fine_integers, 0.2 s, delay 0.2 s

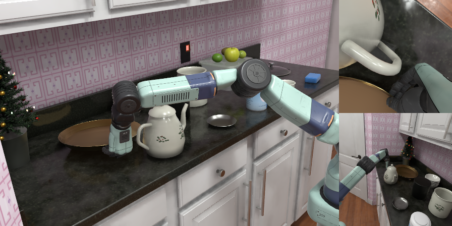R 513 -576 62, -7 -87 -49, 11 48 -87, 0, tips 18 39 124, 20 54 125, 5 54 125, -12 48 120, -28 50 110. Camera 1059 313 583, -62 -69 -38, -73 68 -5
51282,-57580,6162,-2056,-26939,15852,0,1759,3908,12444,2017,5429,12521,512,5376,12512,-1206,4756,12043,-2796,4969,10955

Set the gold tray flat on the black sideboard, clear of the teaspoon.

51868,-57090,7857,-2046,-26465,16649,0,1906,7196,10805,1938,3654,11711,413,4374,12060,-1182,4682,11988,-2784,4958,10954
